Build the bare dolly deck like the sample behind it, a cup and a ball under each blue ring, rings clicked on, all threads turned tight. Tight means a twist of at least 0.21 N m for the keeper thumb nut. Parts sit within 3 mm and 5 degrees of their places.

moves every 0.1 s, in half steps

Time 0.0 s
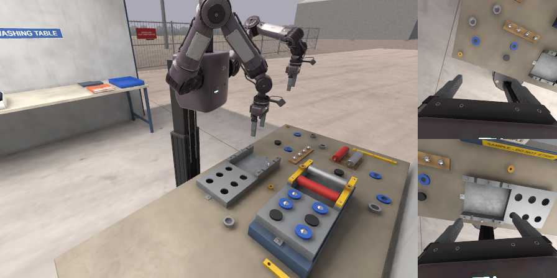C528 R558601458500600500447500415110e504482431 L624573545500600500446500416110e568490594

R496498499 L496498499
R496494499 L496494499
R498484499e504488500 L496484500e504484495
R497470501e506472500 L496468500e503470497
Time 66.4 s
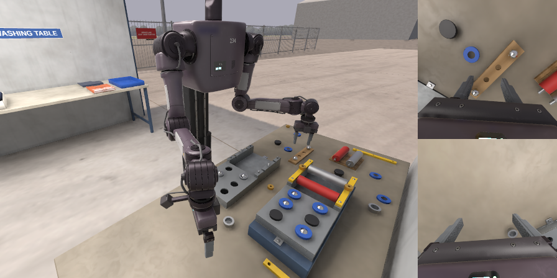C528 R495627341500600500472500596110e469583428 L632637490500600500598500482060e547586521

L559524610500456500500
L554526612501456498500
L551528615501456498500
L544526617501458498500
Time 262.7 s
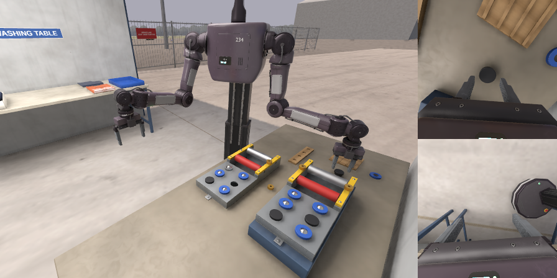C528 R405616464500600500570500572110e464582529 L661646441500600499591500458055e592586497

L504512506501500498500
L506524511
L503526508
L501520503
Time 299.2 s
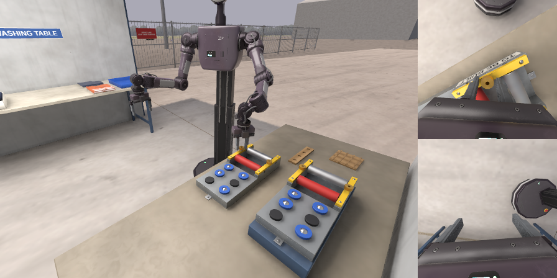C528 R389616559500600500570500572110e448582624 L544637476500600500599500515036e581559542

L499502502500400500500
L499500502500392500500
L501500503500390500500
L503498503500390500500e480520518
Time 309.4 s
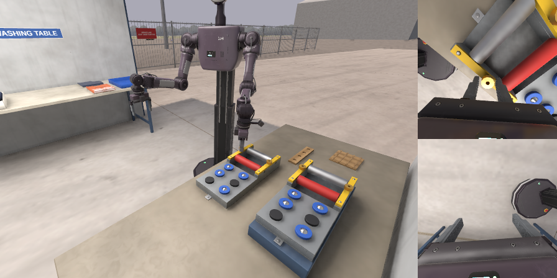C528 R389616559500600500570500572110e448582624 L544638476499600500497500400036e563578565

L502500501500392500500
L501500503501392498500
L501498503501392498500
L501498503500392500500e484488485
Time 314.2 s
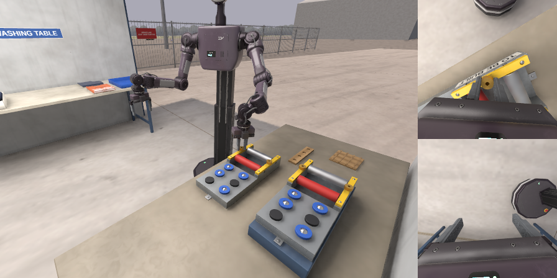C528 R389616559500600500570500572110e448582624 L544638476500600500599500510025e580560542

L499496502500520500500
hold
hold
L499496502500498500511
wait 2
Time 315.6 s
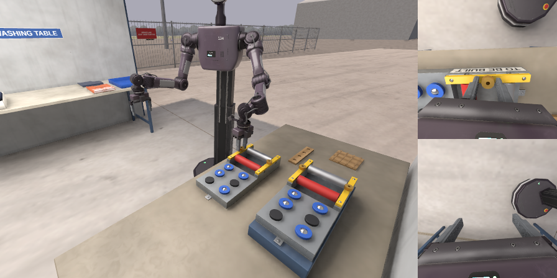C528 R389616559500600500570500572110e448582624 L544638476500600500574500567036e578563545

L501498503500390500500
L501498503500390500500e478522523
L502498505500392500500
L500498504500392500500
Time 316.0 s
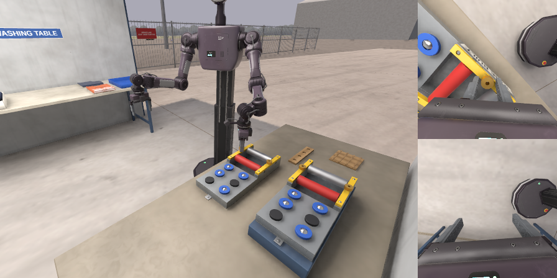C528 R389616559500600500570500572110e448582624 L544638476499600500511500599036e574568550

L501498503500392500500
L501498503501392498500
L501498503501392498500
L499498502498392499500
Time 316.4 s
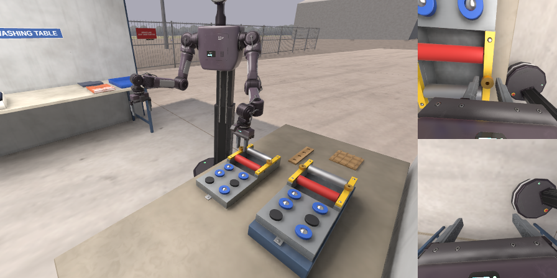C528 R389616559500600500570500572110e448582624 L544638476500600501426500568036e569573557

L501498503498392499500
L501498503500392500500
L499498502500392500500
L501498503500392500500
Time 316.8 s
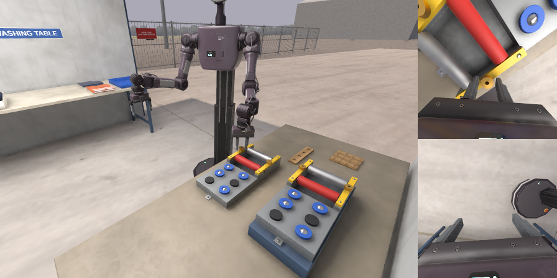C528 R389616559500600500570500572110e448582624 L544638476500600501400500491036e566576562

L501498503498392499500
L501500503498392499500
L502500501500392500500
L502498501500392500500
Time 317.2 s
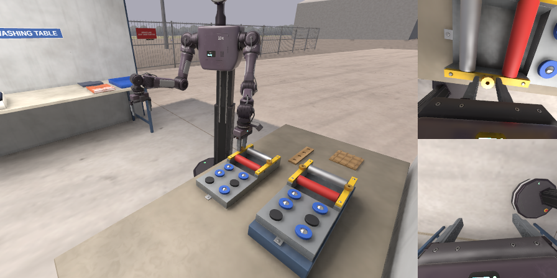C528 R389616559500600500570500572110e448582624 L544638476500600500439500421036e564577565

L500498500500392500500
L499498502500392500500
L501498503500390500500
L503498503500390500500
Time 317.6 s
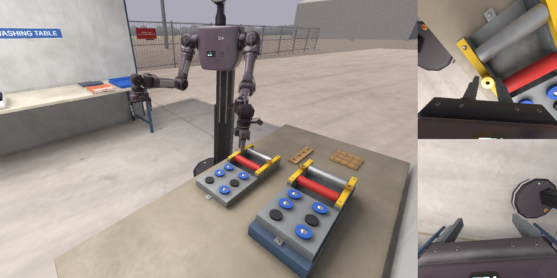C528 R389616559500600500570500572110e448582624 L544638476499600500507500400036e562577564

L501498503501392498500
L502498501501392498500e485490483
L502498501500392500500
L501498503500392500500
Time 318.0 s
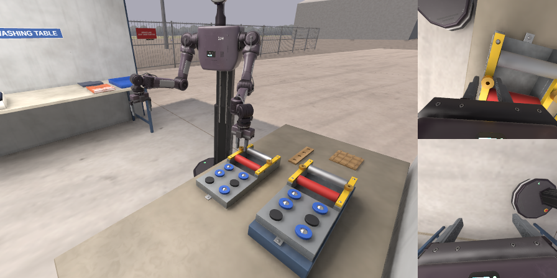C528 R389616559500600500570500572110e448582624 L544638476499600500584501446036e559575562

L501498503500392500500
L501498503500392500500
L501498503501390498500
L501498503501402498479e470474477
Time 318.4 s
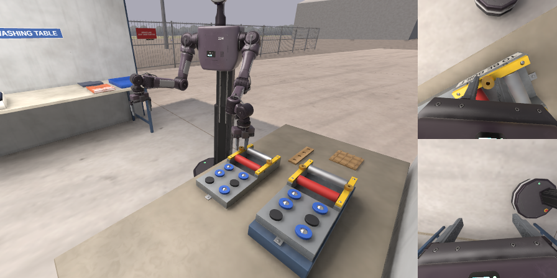C528 R389616559500600500570500572110e448582624 L544638476500600500597500525036e552571557

L501498503500442500500
hold
hold
hold
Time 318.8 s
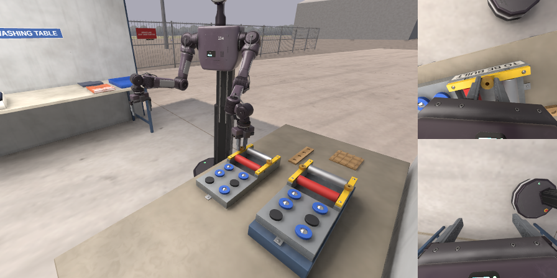C528 R389616559500600500570500572110e448582624 L544638476500600500591500541027e550569557

hold
L500498500500510500500
L500498500500550500500
L500498500500592500500
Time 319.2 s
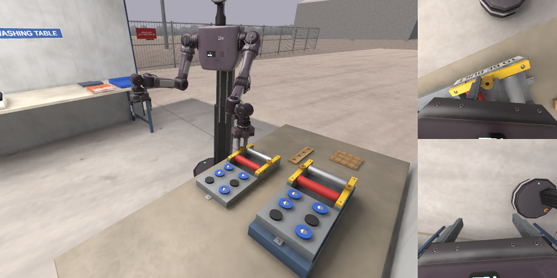C528 R389616559500600500569500572110e448582624 L544638476500600500597500526027e551570557

L500498500500610500500
L500498500500612500500
L500498500500612500500
L500498500500610500500
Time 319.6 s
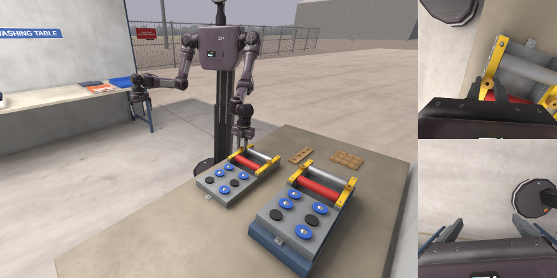C528 R389616559500600500570500572110e448582624 L545638476500600500578500438027e557574560

L499498502499610502500
L499498502499610502500
L497498501499610502500
L497498501499610502500
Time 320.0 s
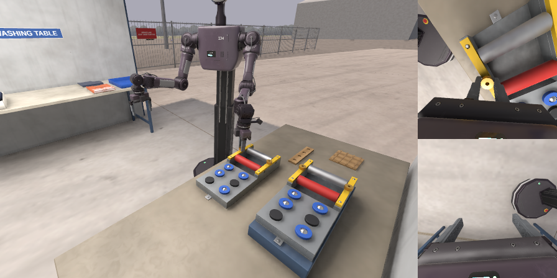C528 R389616559500600500570500572110e448582624 L545638476500600500507500400027e561577563

L497498503499610502500
L499498504499610502500
L499498504500608500500
L499498504500608500500
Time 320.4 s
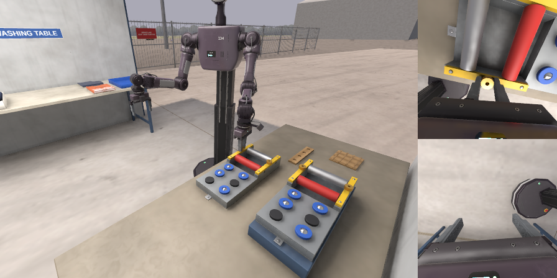C528 R389616559500600500570500572110e448582624 L545638475500600500431500428027e564577564

L499498504499610502500
L499498504499610502500e511492483
L499498504500608500500
L500498504500608500500
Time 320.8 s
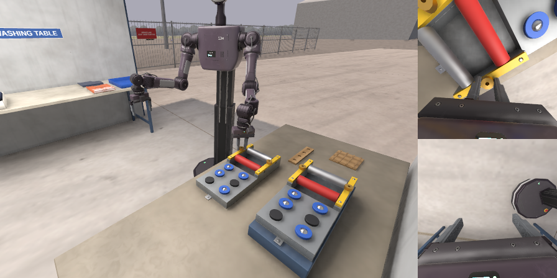C528 R389616559500600500570500572110e448582624 L544638475500600500400500503027e566577562

L500498504500610500500
L500498504500610500500
L500498504500610500500
L500498504500608500500
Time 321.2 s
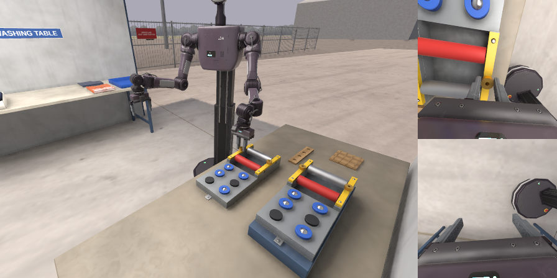C528 R389616559500600500570500572110e448582624 L544638475500600500435500576027e569574558

L500498504500608500500
L501498503500610500500
L501498503500610500500
L501498503500598500500
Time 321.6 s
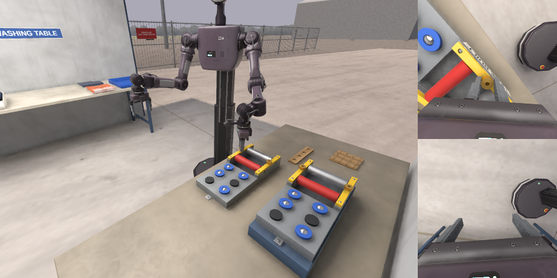C528 R389616559500600500570500572110e448582624 L544638476500600500512500599027e573569551

L503498503500558500500
hold
hold
hold
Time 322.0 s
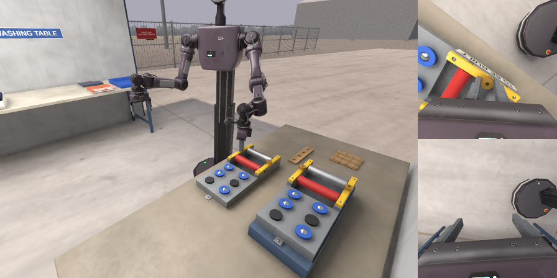C528 R389616559500600500570500572110e448582624 L544638476500600500528500596027e575567549

L501496503500544500500
L501496503500590500500
L502496501500606500500
L502496501500606500500
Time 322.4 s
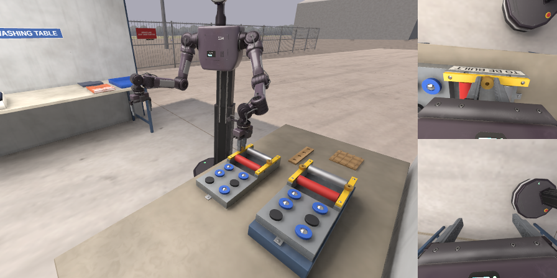C528 R389616559500600500570500572110e448582624 L544638476500600500573500568027e578564545

L502496501498606499500
L502496501498600499500
L500496500500562500500
hold
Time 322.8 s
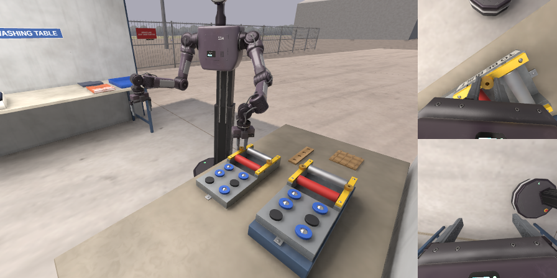C528 R389616559500600500570500572110e448582624 L544638476500600500600500508027e580560542

hold
hold
L500496500498500499510
L500496500498500499509
hold
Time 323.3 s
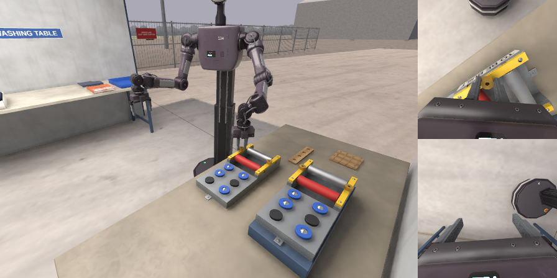C528 R389616559500600500570500572110e448582624 L544638476500600500600500506027e580560542

hold
hold
hold
L500498504499474502500
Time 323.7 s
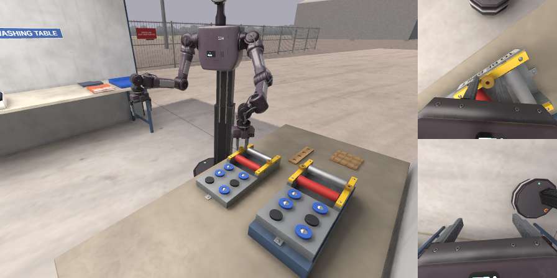C528 R389616559500600500570500572110e448582624 L544638475500600500600500509036e580560542

L500496504499430502500
L501498503500402500500e480516513
L500498504500392500500
L500500504500390500500
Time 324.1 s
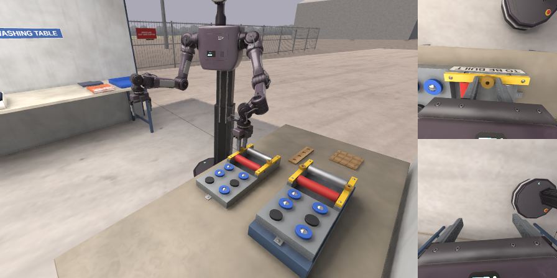C528 R389616559500600500570500572110e448582624 L544638476500600500568500573036e578563545

L501498503500390500500
L500498504502392501500
L501498503500392500500
L501498503500392500500e474526526
